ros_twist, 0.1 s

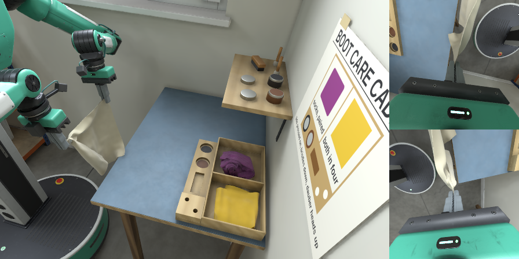R 402 -66 221, 17 7 -98, 98 1 17, 2. L 400 182 221, 17 -10 -98, -98 -1 -17, 2. Base. Camera 860 -443 731, -13 74 -66, 97 24 7

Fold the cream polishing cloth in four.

right_twist: {linear: {x: -0.022, y: -0.006, z: 0.008}, angular: {x: 0.00, y: 0.00, z: 0.00}}
right_gripper: {position: 0.000}
left_twist: {linear: {x: -0.018, y: 0.008, z: 0.019}, angular: {x: 0.00, y: 0.00, z: 0.00}}
left_gripper: {position: 0.000}
cmd_vel: {linear: {x: 0.000, y: 0.000}, angular: {z: 0.00}}
